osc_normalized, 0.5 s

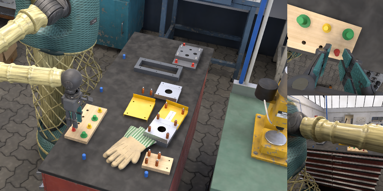R 540 -609 72, -1 0 -100, 21 -98 0, 30. Base. Camera 1363 -1544 1214, -36 69 -62, 86 50 7

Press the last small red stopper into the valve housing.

[0.001, -0.017, -0.018, 0.004, 0.000, 0.000, 0.46, 0.000, 0.000, 0.000]
